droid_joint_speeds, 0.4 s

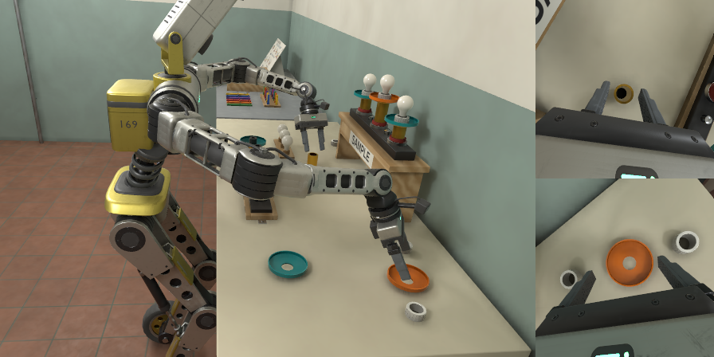R joints 84 55 -95 74 -114 59 52, 604 -418 54, 45 -20 -87, -40 -91 0, 110. L joints 89 53 -96 88 -68 61 -46, 518 192 94, 13 -50 -86, -97 -25 0, 51. Torso joints 377. Base. Camera 153 -1155 618, 13 89 -43, 99 -12 7

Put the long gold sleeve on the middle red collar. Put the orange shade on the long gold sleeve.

[-0.07, -0.09, 0.02, -0.19, -0.09, -0.03, 0.17, 0.00, 0.00, 0.00, 0.00, 0.00, 0.00, 0.00, 0.00, 0.54, 0.002, 0.000, 0.000, 0.000]
